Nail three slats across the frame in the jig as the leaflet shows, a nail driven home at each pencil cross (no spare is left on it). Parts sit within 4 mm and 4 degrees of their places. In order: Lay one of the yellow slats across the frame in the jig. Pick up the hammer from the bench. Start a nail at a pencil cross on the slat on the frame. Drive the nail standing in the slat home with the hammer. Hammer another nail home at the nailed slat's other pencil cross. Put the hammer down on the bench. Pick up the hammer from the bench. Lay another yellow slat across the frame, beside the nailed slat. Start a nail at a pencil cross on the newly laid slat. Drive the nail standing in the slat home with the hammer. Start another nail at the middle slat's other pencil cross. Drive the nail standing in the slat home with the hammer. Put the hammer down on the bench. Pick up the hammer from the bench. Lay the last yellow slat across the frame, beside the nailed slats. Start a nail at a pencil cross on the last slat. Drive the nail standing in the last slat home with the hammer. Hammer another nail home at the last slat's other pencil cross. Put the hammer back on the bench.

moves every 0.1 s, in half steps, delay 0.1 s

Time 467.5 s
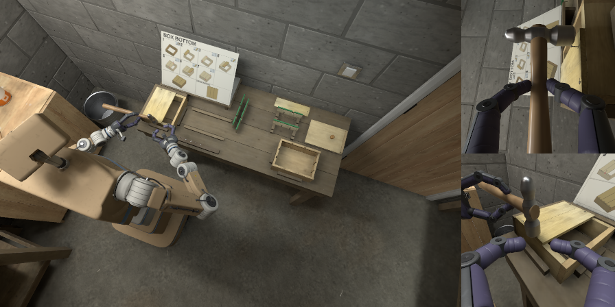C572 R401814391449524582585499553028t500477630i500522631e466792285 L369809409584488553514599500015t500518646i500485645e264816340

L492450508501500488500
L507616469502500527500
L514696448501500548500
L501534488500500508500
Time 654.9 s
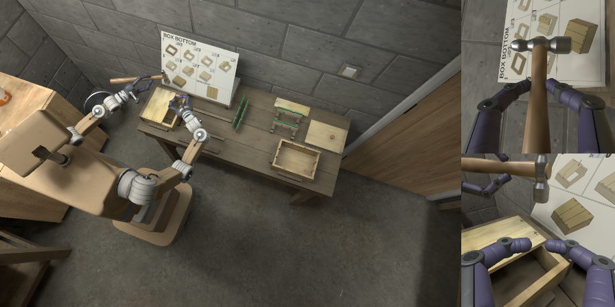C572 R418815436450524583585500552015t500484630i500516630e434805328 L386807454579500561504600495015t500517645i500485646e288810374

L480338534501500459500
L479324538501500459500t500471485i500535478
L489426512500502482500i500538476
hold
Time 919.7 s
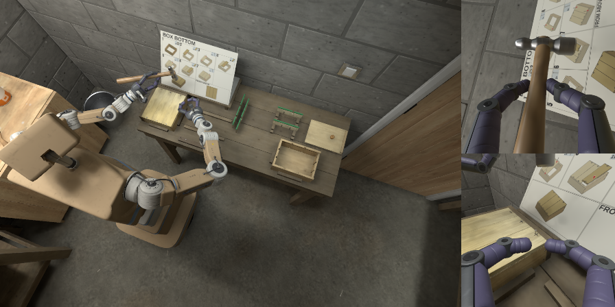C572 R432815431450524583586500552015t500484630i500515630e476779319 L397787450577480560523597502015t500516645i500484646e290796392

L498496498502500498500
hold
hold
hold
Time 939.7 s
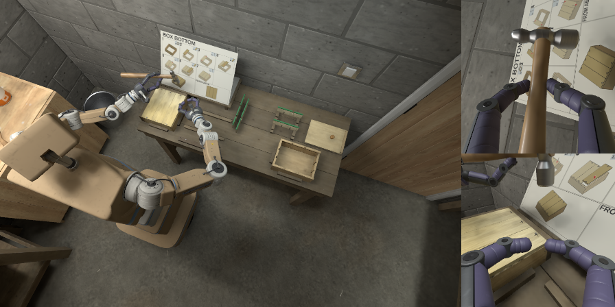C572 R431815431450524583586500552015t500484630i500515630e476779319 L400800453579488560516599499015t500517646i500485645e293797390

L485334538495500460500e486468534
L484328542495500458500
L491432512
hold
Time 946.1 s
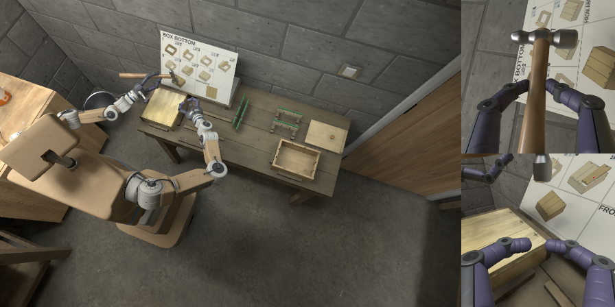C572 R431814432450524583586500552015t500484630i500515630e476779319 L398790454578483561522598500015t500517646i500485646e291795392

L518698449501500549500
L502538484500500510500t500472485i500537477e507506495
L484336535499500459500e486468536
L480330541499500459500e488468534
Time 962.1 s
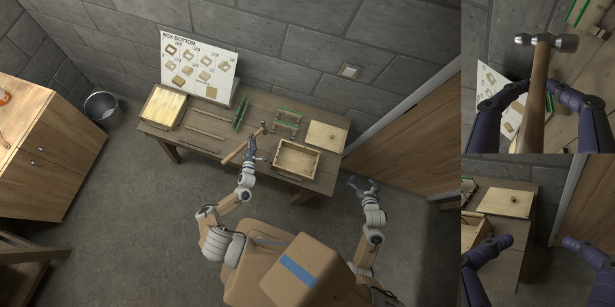C572 R644794318518557580597500477060t500461638i500538639e626798215 L522813376513514598537591483015t500517645i500485646e471796272

L514524493491472486500
L512526494488474481500
L507524497488474479500
L505526497486474478500
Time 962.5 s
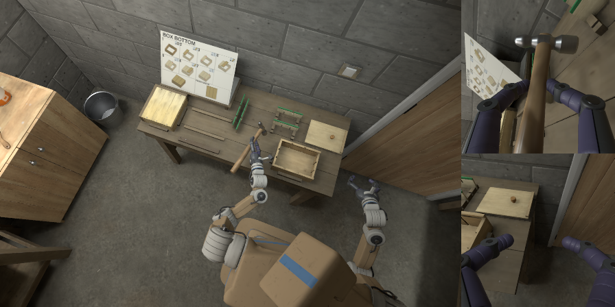C572 R644794318518557580597500477060t500461638i500538639e626798215 L525821375491523597551585485015t500517645i500485646e493797270

L502526498486476478500
L500526498488476479500
L498524498488476479500
L498518500487480475500
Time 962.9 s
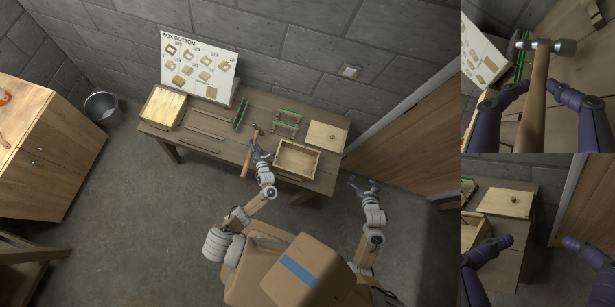C572 R644794318518557580597500477060t500461638i500538639e626798215 L525828375479533592565575487015t500517645i500485646e503794271

L496514501488488473500
L490512500486494470500
L487508501487498468500
L487506501489500467500
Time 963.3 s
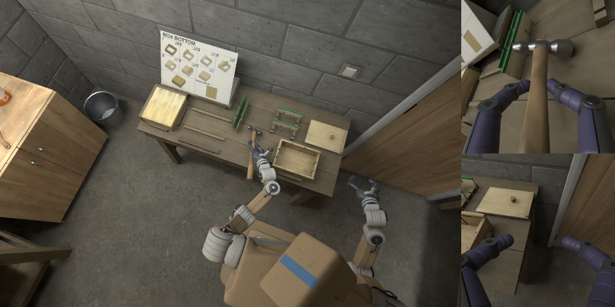C572 R644794318518557580597500477060t500461638i500538639e626798215 L524832375478547585579560488015t500517646i500485646e506793272

L489504502489500467500
L489504502487500466500
L489506504487502466500e472506498
L491508502489502469500
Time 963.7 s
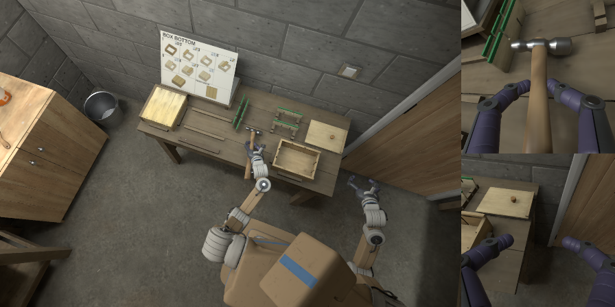C572 R644794318518557580597500477060t500461638i500538639e626798215 L522834376491559580592536484015t500517646i500486645e501796270

L489510502489500469500
L489510502487500466500
L491512502487502466500
L494516501490502471500
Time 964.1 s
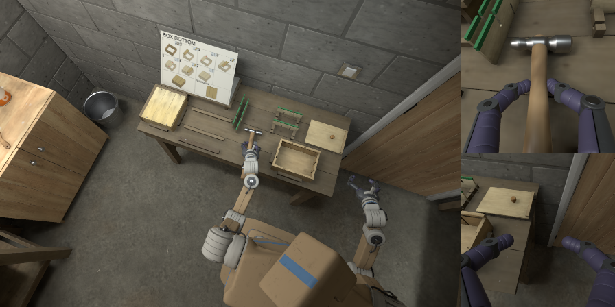C572 R644794318518557580597500477060t500461638i500538639e626798215 L520837377506566575598511482015t500517646i500486645e497797268

L496518499493502478500
L498512498495502487500
hold
Lt500472486i500537476
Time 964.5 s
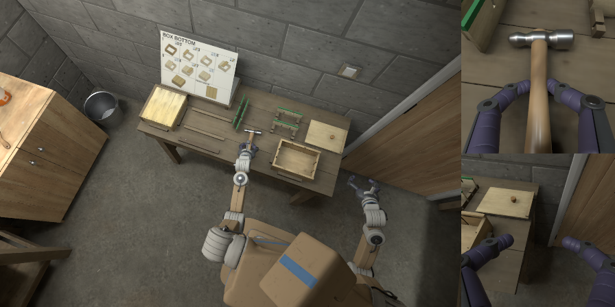C572 R644794318518557580597500477060t500461638i500538639e626798215 L519841377519568571598492481015t500517646i500486645e498797268

hold
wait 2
L500496498498500500500
hold
hold
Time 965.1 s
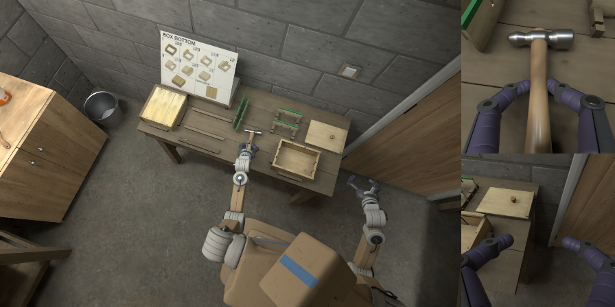C572 R644794318518557580597500477060t500461638i500538639e626798215 L519841377519569570598492481015t500517646i500485645e498796268

Lt500483493i500524488
Lt500497499i500505499
Lt500502500i500499500
L500496500t500504500i500497500
Lt500507500i500492500
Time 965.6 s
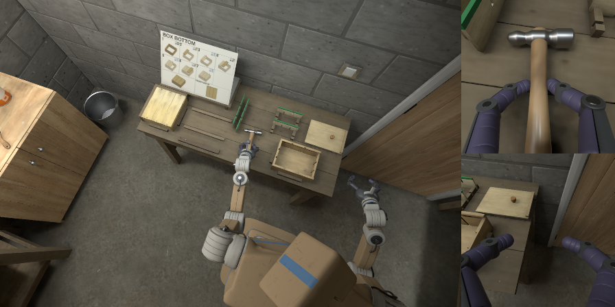C572 R644794318518557580597500477060t500461638i500538639e626798215 L519842377519569570598492481018t500519646i500484646e498796268

Lt500511500i500488500
Lt500507500
Li500494501
Li500498500
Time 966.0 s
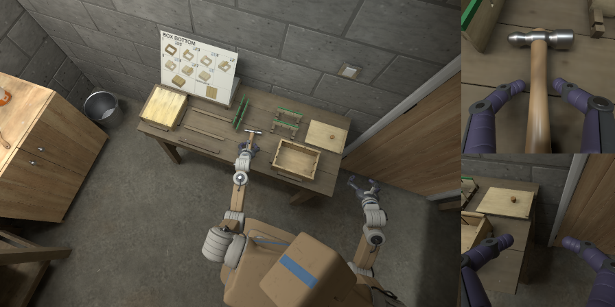C572 R644794318518557580597500477060t500461638i500538639e626798215 L519841377519569570598492481038t500529646i500474646e498796268

hold
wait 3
Le482502506
Le470504507
L498484498e474502506
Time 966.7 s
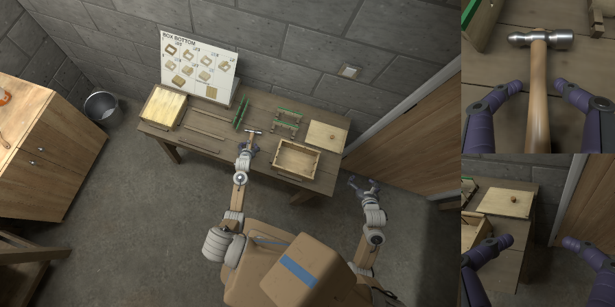C572 R644794318518557580597500477060t500461638i500538639e626798215 L520841377519569570598492481040t500529646i500472646e496797269

L498458498
L503438495502500500500
L509430490502502500500
L519424482504508501500
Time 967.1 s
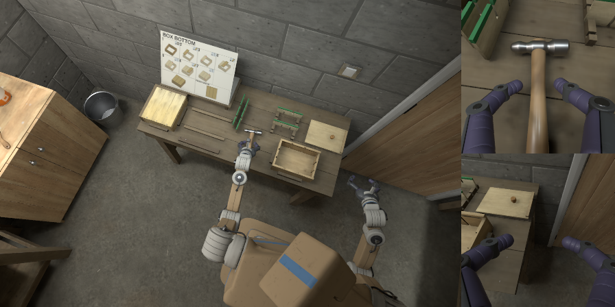C572 R644794318518557580597500477060t500461638i500538639e626798215 L520834377519569570598492481040t500529646i500472646e493797269

L531420470508514502500
L541416462510518500500
L546416459510520500500e509502486
L546418459510520500500e512500491
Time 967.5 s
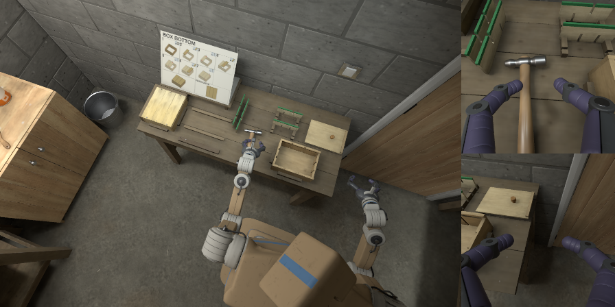C572 R644794318518557580597500477060t500461638i500538639e626798215 L527815370526565572595495470040t500529646i500472646e495798265

L544420459510520500500
L546418459512520501500
L546416459512520503500
L534436469508516502500
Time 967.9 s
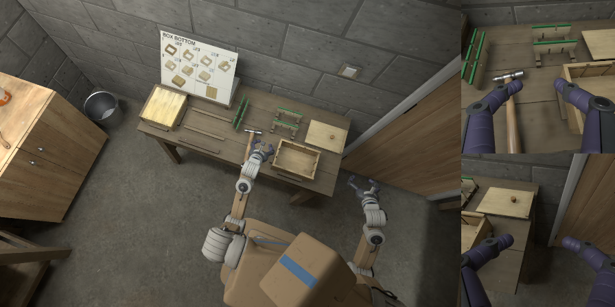C572 R644794318518557580597500477060t500461638i500538639e626798215 L536800362535560572591498458040t500529646i500472646e498798263

L516468483
hold
hold
hold
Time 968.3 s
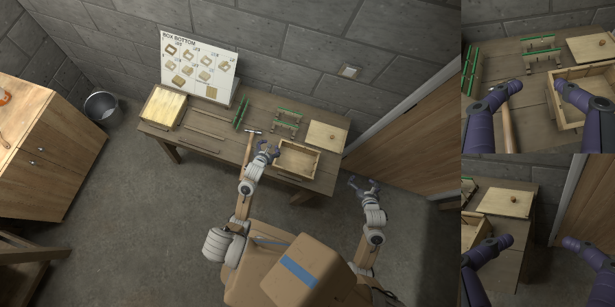C572 R644794318518557580597500477060t500461638i500538639e626798215 L541792358539557572587501452040t500529646i500472646e503797263

hold
L500496498
R498490498e493494503 L500490498e508492502
R498478498e485484505 L498480500e508480500
